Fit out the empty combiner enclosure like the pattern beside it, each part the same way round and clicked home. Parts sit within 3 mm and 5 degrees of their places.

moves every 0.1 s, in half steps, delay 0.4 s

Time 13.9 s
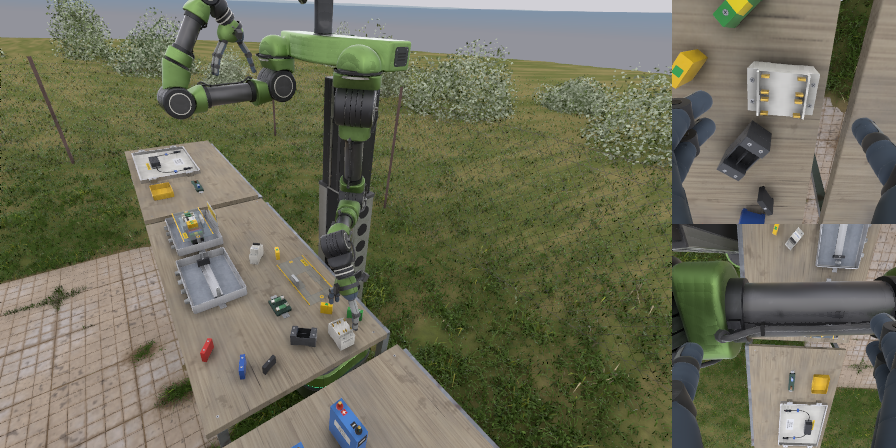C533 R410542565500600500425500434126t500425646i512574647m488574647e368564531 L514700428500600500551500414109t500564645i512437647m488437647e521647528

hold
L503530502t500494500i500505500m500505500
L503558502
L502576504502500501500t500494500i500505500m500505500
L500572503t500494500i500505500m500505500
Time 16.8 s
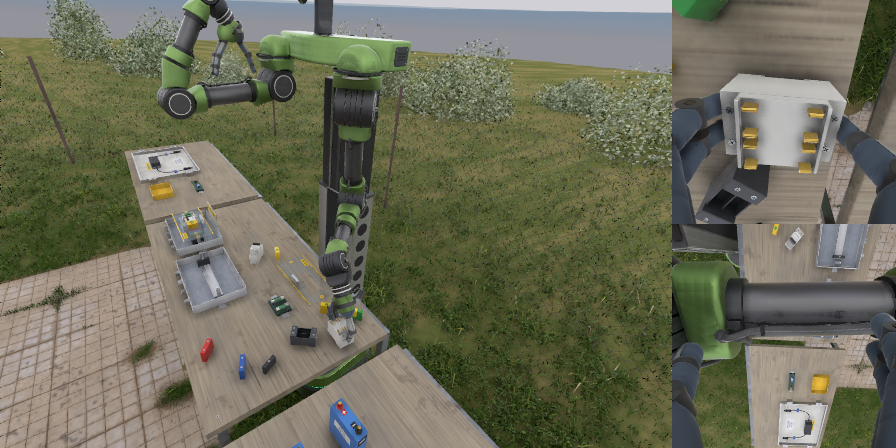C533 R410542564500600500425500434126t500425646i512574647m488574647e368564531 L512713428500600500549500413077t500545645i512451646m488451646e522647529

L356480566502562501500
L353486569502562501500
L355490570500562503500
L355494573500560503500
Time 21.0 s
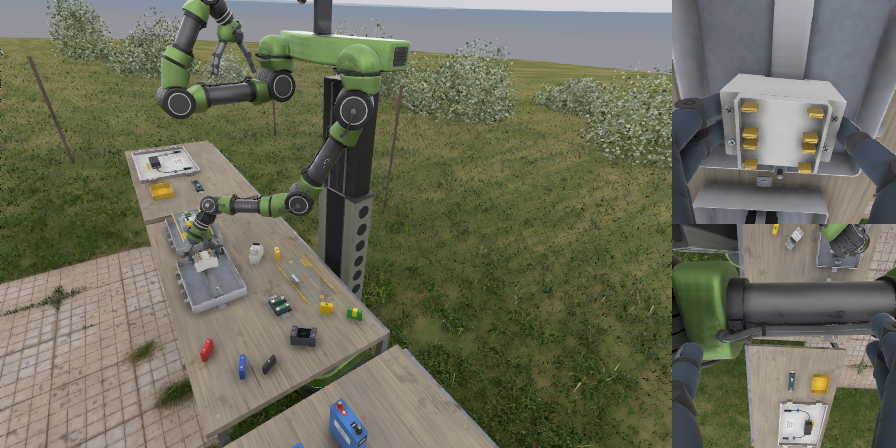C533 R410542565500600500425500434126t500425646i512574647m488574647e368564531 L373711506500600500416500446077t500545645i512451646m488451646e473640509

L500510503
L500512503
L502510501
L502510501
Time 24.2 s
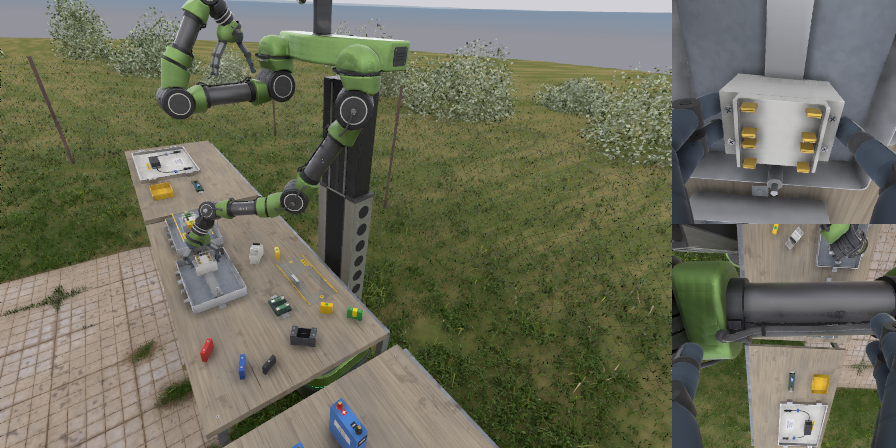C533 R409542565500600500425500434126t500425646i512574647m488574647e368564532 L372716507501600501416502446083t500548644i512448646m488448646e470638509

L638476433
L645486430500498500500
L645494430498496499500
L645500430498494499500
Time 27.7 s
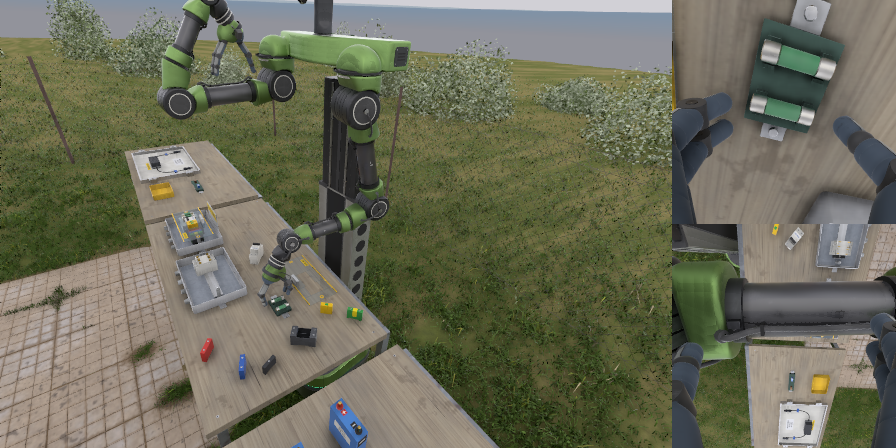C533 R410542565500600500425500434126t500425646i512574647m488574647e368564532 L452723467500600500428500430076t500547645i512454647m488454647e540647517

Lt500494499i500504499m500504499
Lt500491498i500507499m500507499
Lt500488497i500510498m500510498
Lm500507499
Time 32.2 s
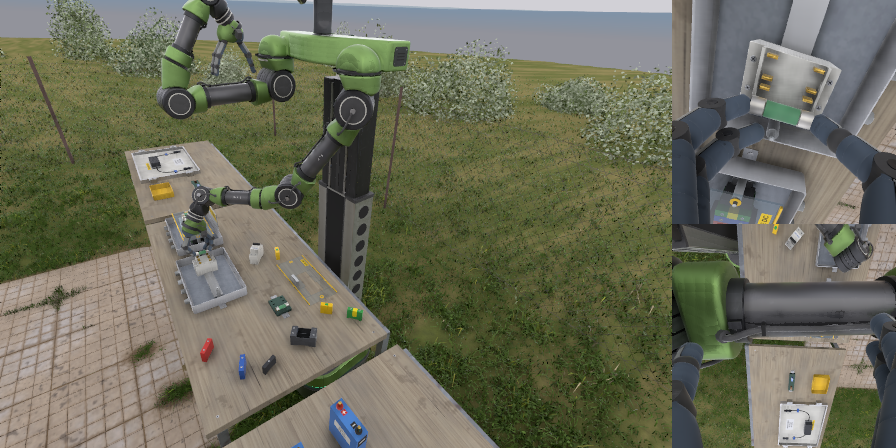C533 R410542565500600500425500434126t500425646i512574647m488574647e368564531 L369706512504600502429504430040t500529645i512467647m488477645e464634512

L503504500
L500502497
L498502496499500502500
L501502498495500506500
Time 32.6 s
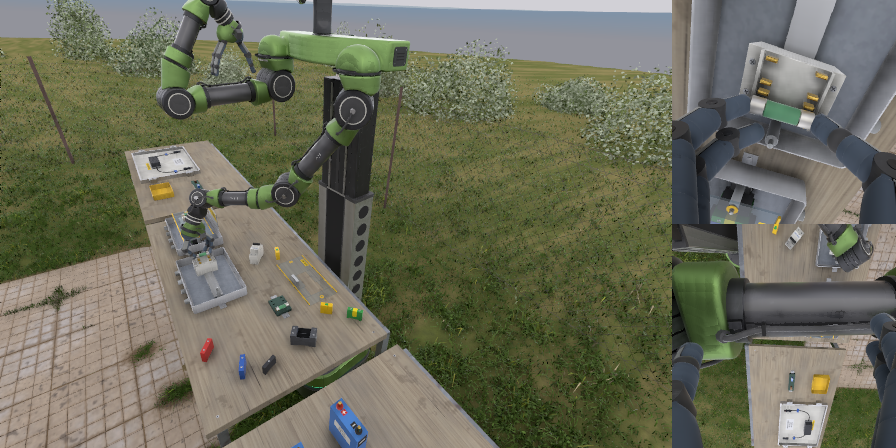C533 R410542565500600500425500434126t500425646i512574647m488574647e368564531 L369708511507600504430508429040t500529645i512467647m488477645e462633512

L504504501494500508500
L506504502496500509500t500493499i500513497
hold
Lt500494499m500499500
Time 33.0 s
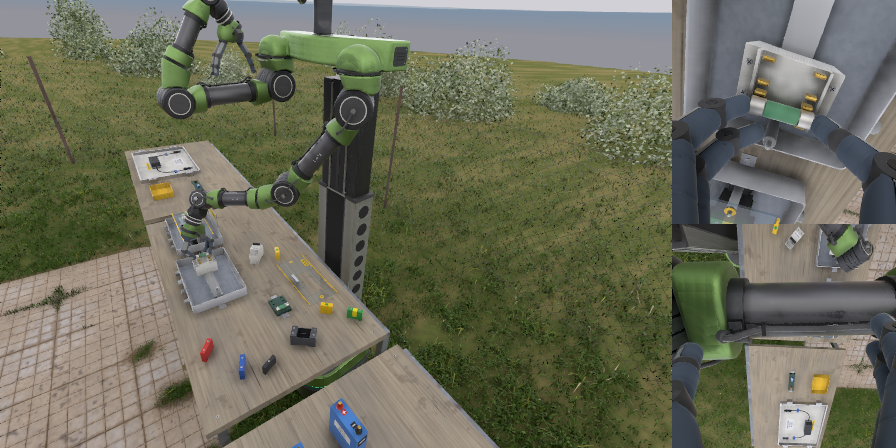C533 R410542565500600500425500434126t500425646i512574647m488574647e368564531 L368709511507600504430507429039t500529645i512467647m488477645e461632512

L504500501500500500500t500494499i500511498
hold
Li500512498
Lt500493499
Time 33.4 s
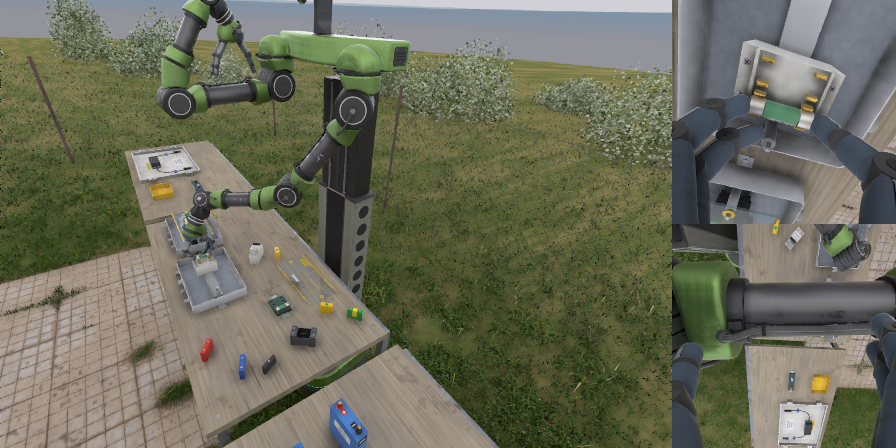C533 R410542565500600500425500434126t500425646i512574647m488574647e368564531 L369710511502600502430503429040t500529645i512467646m488477645e464634512

Lt500494499i500510498
Lt500498500i500504500
L506498502t500501500i500499500
Lt500502500i500498500m500498500
Lt500503500i500497500m500496500
L504492501t500504500i500496500m500495500
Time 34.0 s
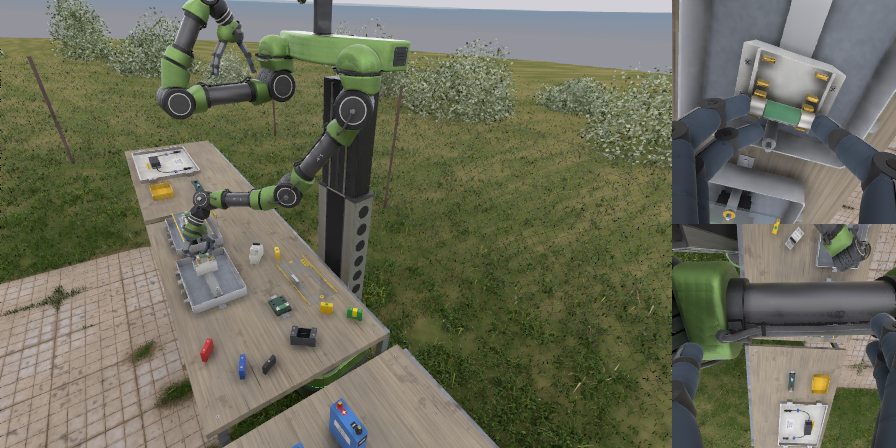C533 R410542565500600500425500434126t500425646i512574647m488574647e368564531 L369710511503600502430503429040t500530645i512467646m488477645e464634512

L504484501t500509500i500494500m500488501
L503478500i500497500m500489501
L504474501t500505500i500499500m500491501
L517478510499500502500t500501500
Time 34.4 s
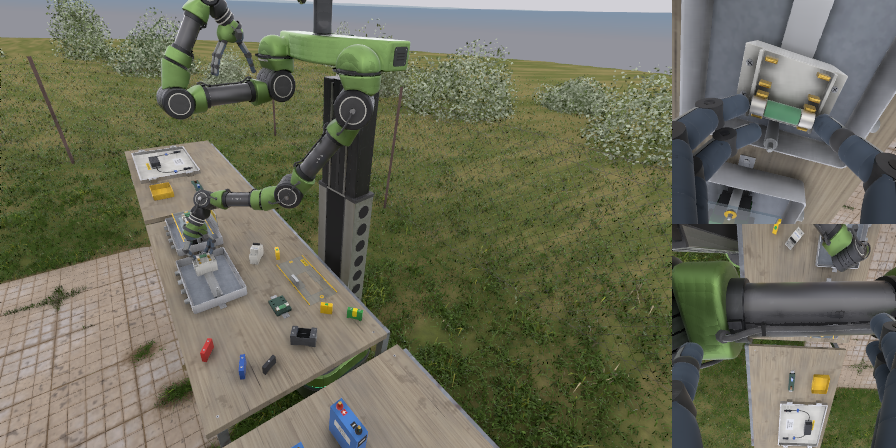C533 R410542565500600500425500434126t500425646i512574647m488574647e368564531 L369710512503600501430503429046t500532646i512465647m488474645e464634512

L533482522498502503500
L546490531
L550494534498504503500
L538498525
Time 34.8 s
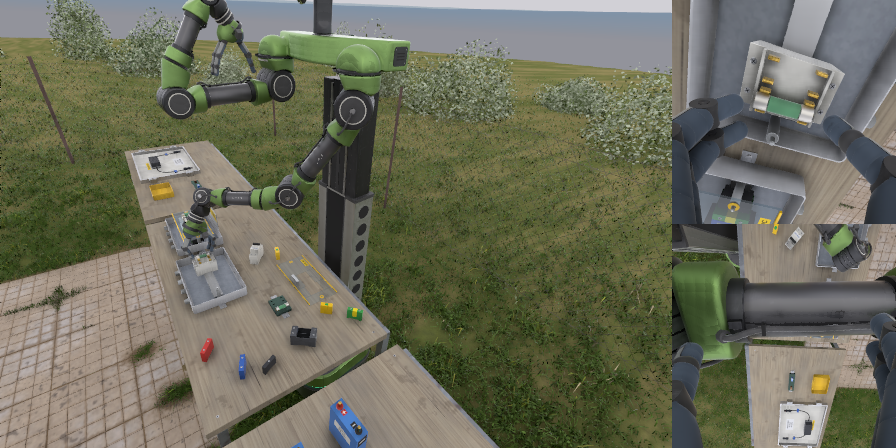C533 R410542565500600500425500434126t500425646i512574647m488574647e368564531 L369706512502600502430503429061t500540646i512461647m488463646e465635512

hold
hold
hold
hold
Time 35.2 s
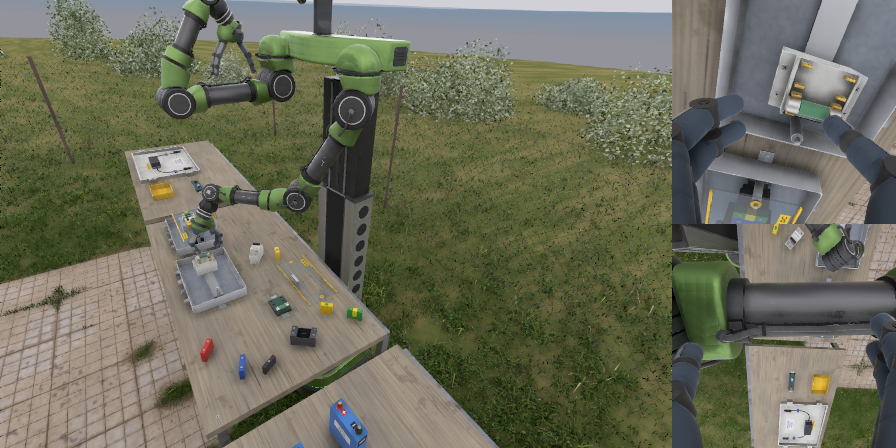C533 R410542565500600500425500434126t500425646i512574647m488574647e368564531 L376705516501600500429501430061t500540646i512461647m488462646e472639513

hold
L504500501
L504506501
L504510501500500503500
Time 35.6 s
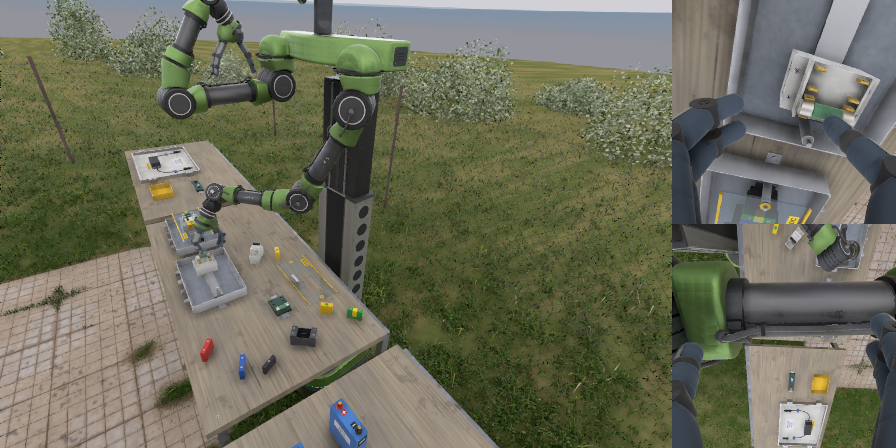C533 R410542565500600500425500434126t500425646i512574647m488574647e368564532 L377705518500600500428500430061t500540646i512461647m488462646e474640513

L503512500502500501500
L503512500
L504512498501500498500
L507514500502500497500
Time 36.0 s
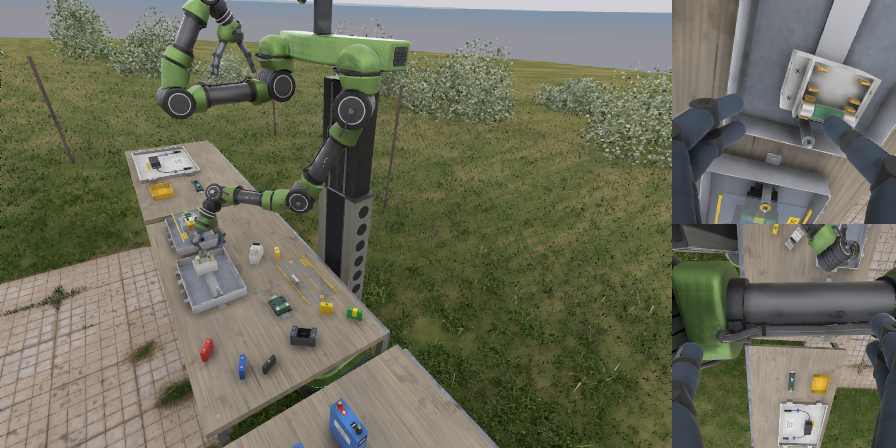C533 R410542565500600500425500434126t500425646i512574647m488574647e368564531 L377706518501600500428500430061t500540646i512461647m488462646e474640513

L510518500504500495500
L510522500505500494500
L511526498
L513532499504500491500
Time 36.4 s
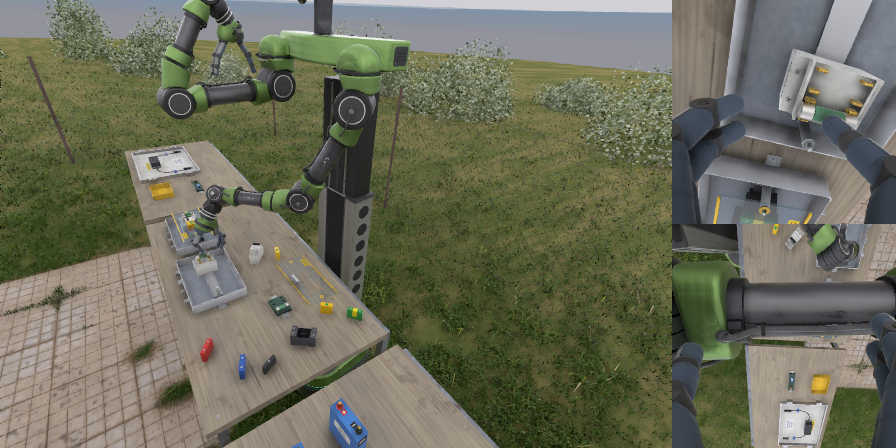C533 R410542565500600500425500434126t500425646i512574647m488574647e368564531 L377707518500600500428500430060t500539645i512461647m488462646e474640513

L514536498505500489500
L516540499t500501502
L518544499508500489500
L520548500509500487500
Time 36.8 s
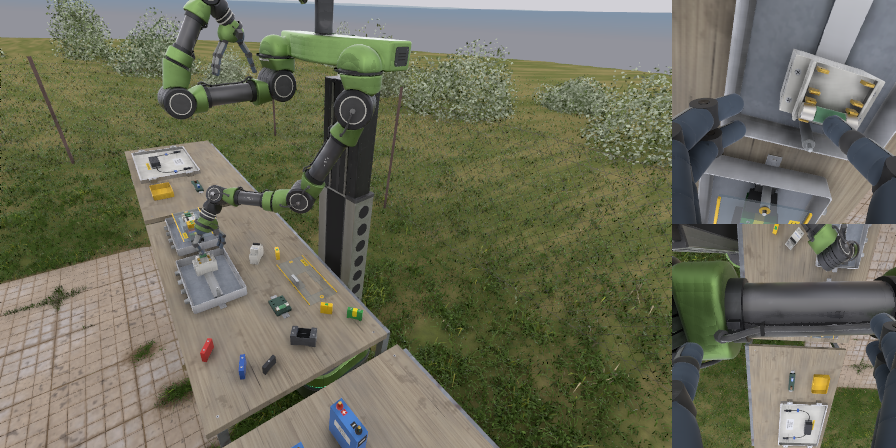C533 R410542565500600500425500434126t500425646i512574647m488574647e368564532 L377707518500600501428500430061t500539644i512461647m488462646e474640513

L498500499500500500500t500501503
hold
hold
hold
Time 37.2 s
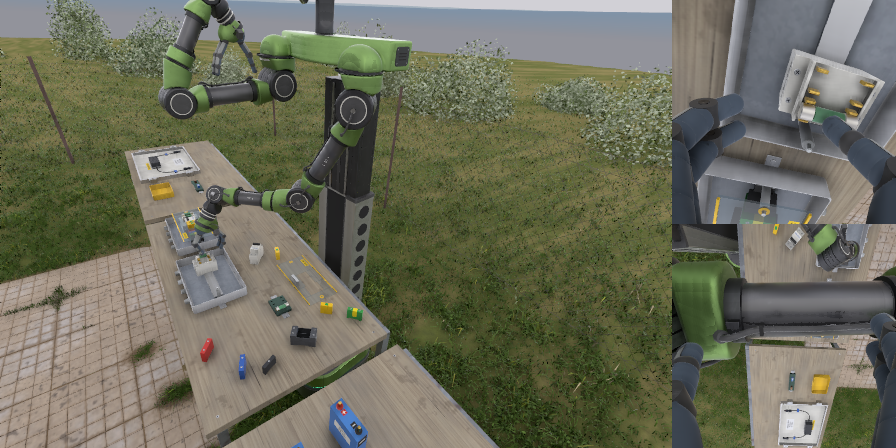C533 R411542565500600500425500434126t500425646i512574647m488574647e368565532 L377707518499600500428500430060t500539644i512461647m488462646e474640513

Lt500504501
Lt500505501
Li500502500m500501500
L510500497501488498500t500513500i500493500m500492500
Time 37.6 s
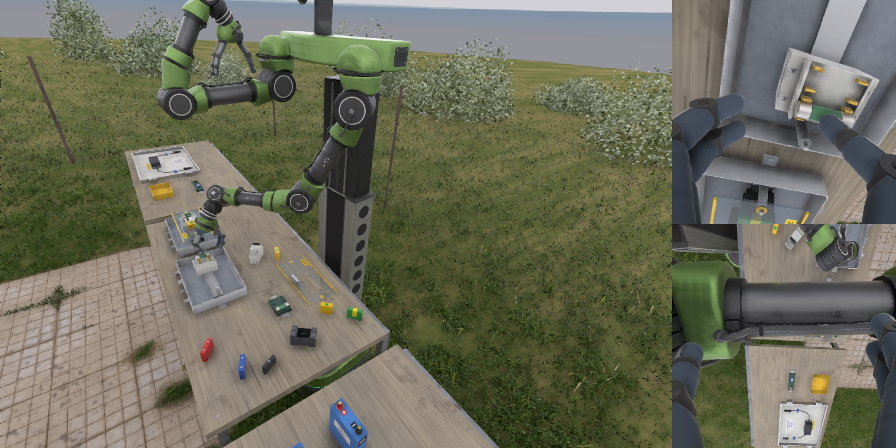C533 R409542565500600500425500434126t500425646i512574647m488574647e368565531 L376707517498600499429498430058t500537646i512461647m488462646e475640514

L518490489500470500500t500524498i500485500m500484500
L533486479500448500500t500535496i500477500m500476500
L541486471500430500500t500526497i500477500m500477500
L549490467502418501500t500511499
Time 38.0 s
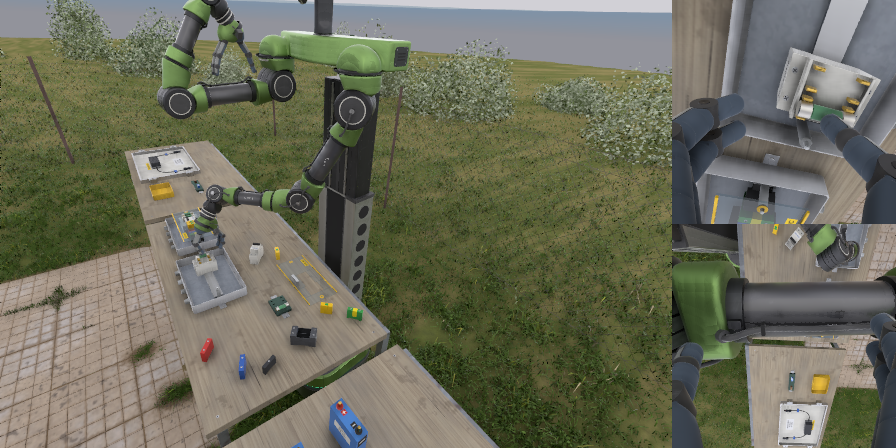C533 R410542565500600500425500434126t500425646i512574647m488574647e368564532 L377706517499600500429499430059t500538647i512461647m488462646e474640514

L553494464500412503500t500499501i500492499
L554498463502410507500
L555498461505412511500
L557500460510414517500
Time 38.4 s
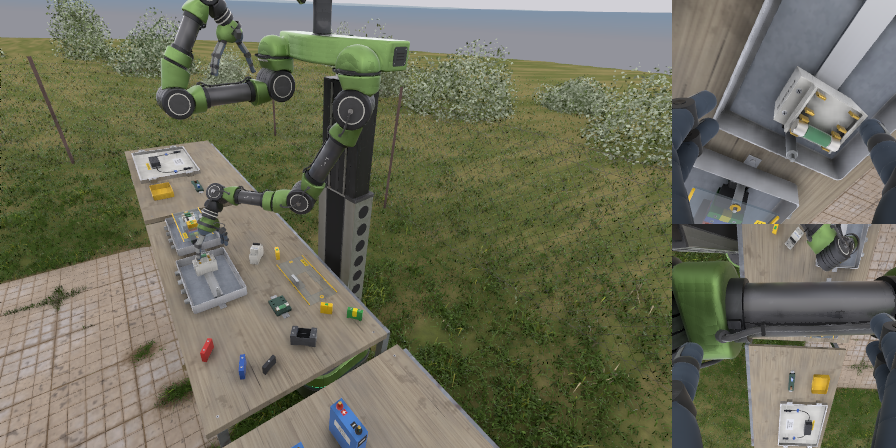C533 R409542565500600500425500434126t500425646i512574647m488574647e368564531 L381705514499600500453499412118t500572644i512437647m488437647e475641513

L558500461512416524500
R506500499 L558502461516418529500
L557502462518418530500
L554500463522418528500
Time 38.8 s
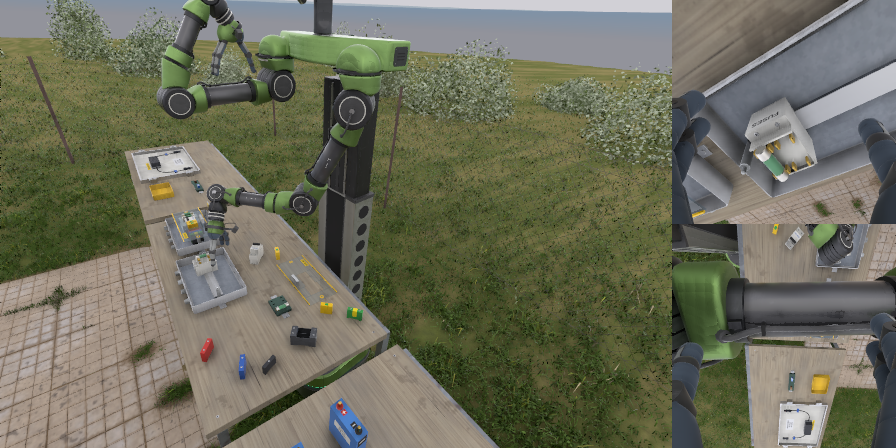C533 R410542565500600500425500434126t500425646i512574647m488574647e368564531 L390705508494600500502500400119t500569645i512432647m488433647e477642512

L552500466524418525500
L548500468523416522500
L545502469524416518500
L543502472524416515500
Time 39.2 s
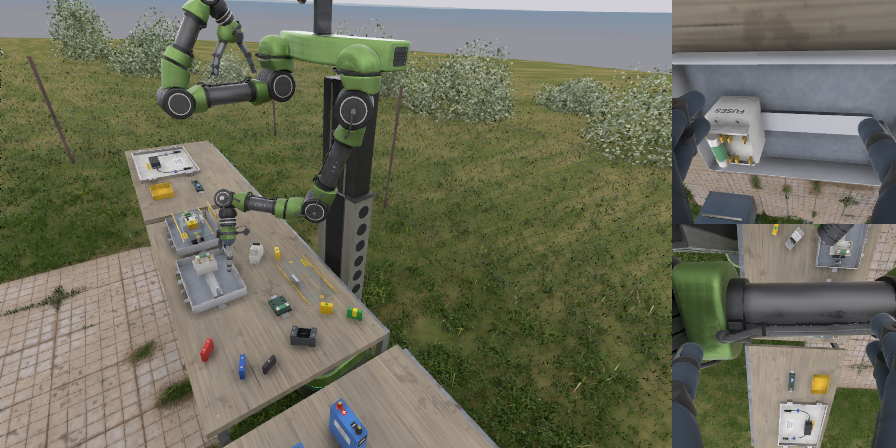C533 R410542565500600500425500434126t500425646i512574647m488574647e368564531 L399705501477597503547514413119t500569645i512432646m488433647e488646508

L542502473525416513500
L540502475526414512500
L539502474527414510500
L539500474527414507500
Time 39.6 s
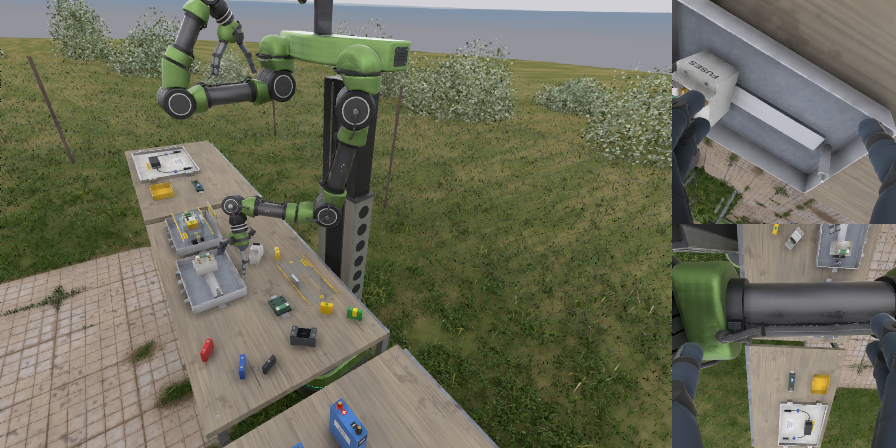C533 R410542565500600500425500434126t500425646i512574647m488574647e368564532 L406705496463593501579532448119t500569645i512432646m488433647e498649505

L539500474528416506500
L538500475528416503500
L538502475529416501500
L536500474528414498500
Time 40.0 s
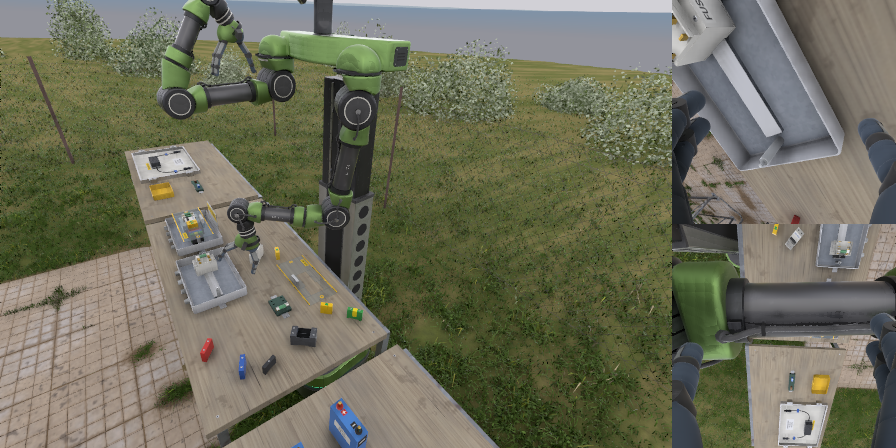C533 R410542565500600500425500434126t500425646i512574647m488574647e368564532 L412705491458590496591542497119t500569645i512432646m488433647e505650504

L536502474528414498500
L537500473528414496500
L539502474528416496500
L540502472528416493500
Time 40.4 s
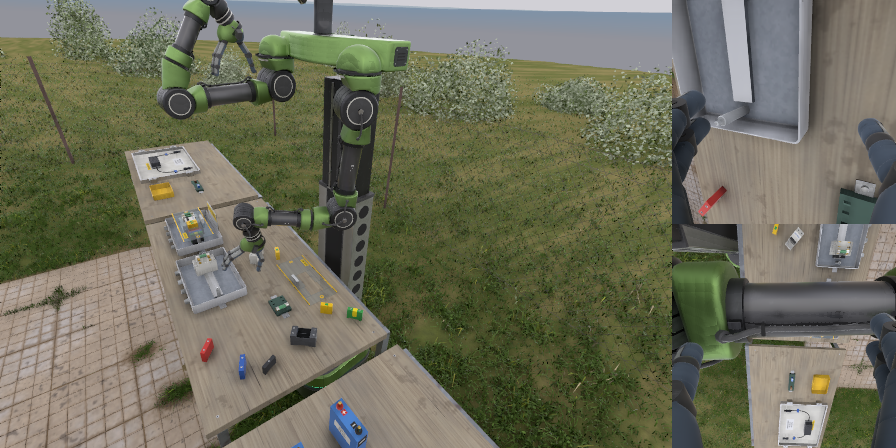C533 R410542565500600500425500434126t500425646i512574647m488574647e368564532 L419706486461591489576539552119t500569645i512432646m488433647e512650504

L541502471529416491500
L542500469528416488500
L544500467527416487500
L545502466526416484500
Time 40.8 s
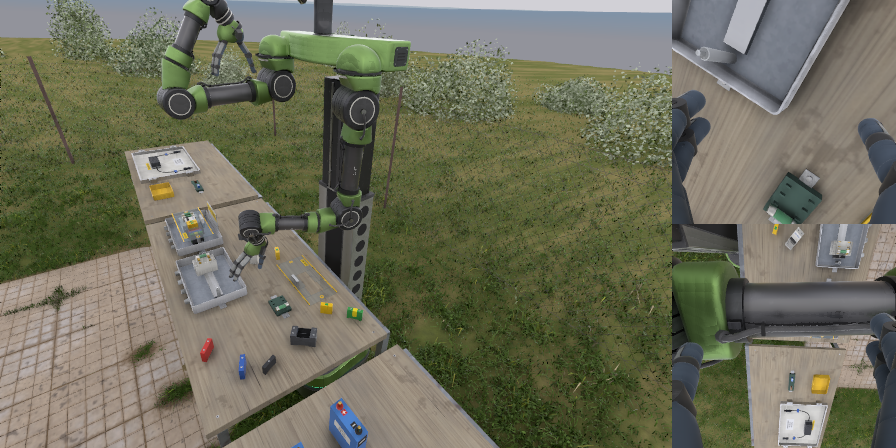C533 R410542565500600500425500434126t500425646i512574647m488574647e368564532 L424706482468594487547528584119t500569645i512432646m488433647e515650505

L548502465525416483500
L548504465523416482500
L549502464519414484500
L548504465515414486500
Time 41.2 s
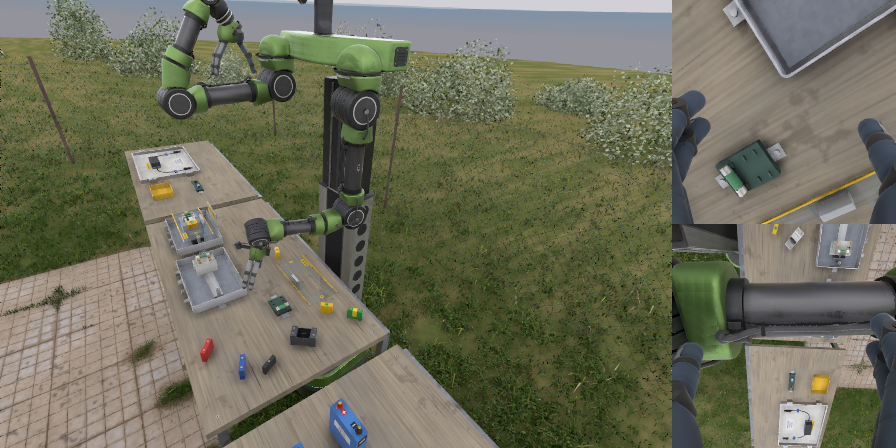C533 R410542565500600500425500434126t500425646i512574647m488574647e368564531 L432706476482598490496509600119t500569645i512432646m488433647e519650506

L549502467511412488500
L548504468509412491500
L545504469505410494500
L544504470502410497500
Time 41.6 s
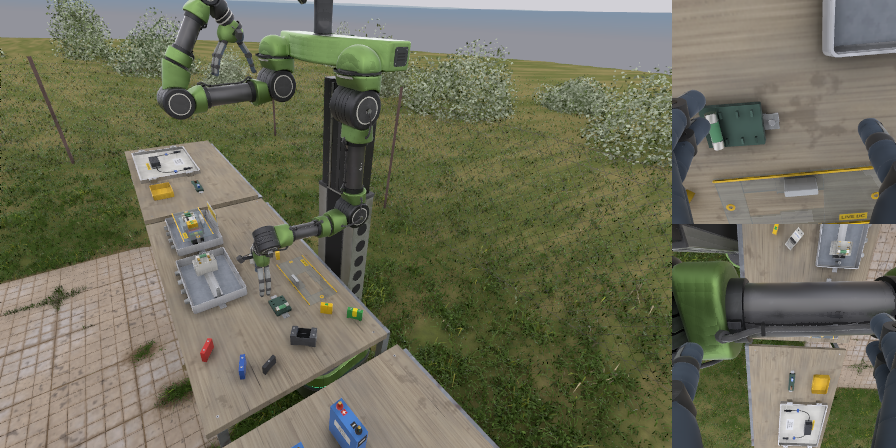C533 R410542565500600500425500434126t500425646i512574647m488574647e368564531 L440707470495600497449500586119t500569645i512432646m488433647e521650509

L544504470501410498500
L544504470500412500500
L541506471498412499500
L540506472498414499500
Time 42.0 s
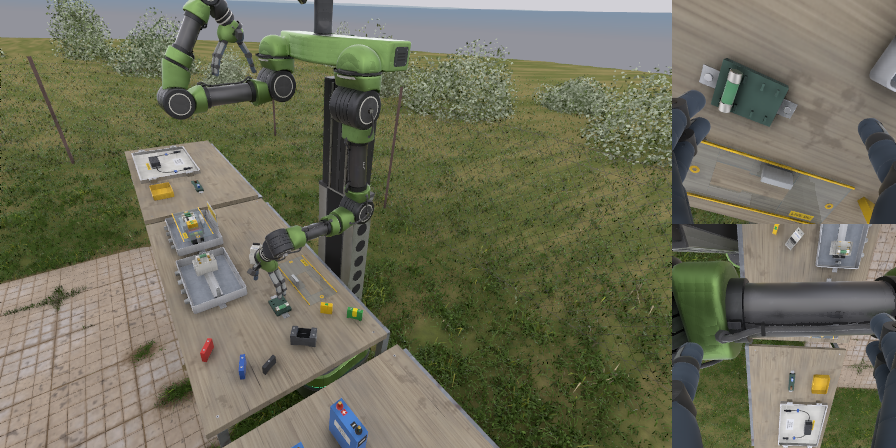C533 R410542565500600500425500434126t500425646i512574647m488574647e368564531 L447708465500600500416500555119t500569645i512432646m488433647e525650513

L538508475498418499500
L533510479497430500500
L526516482497444500500
L518514489497462500500
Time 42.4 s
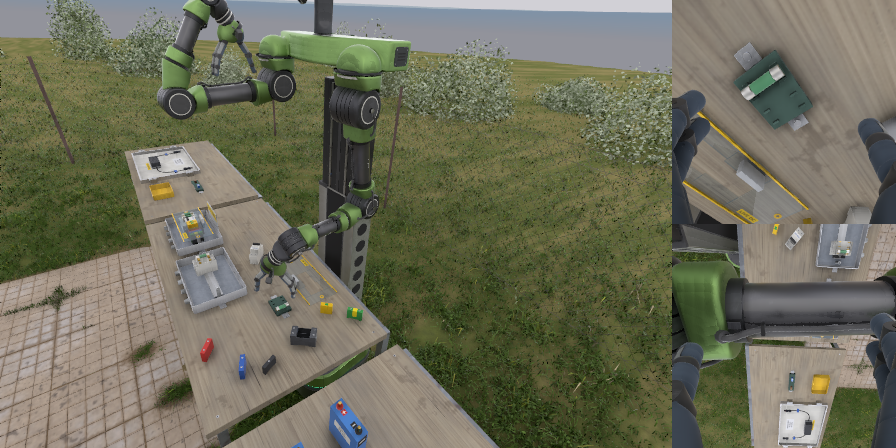C533 R410542565500600500425500434126t500425646i512574647m488574647e368564531 L455709460501600501400501500119t500569645i512432646m488433647e532648521

hold
hold
hold
hold
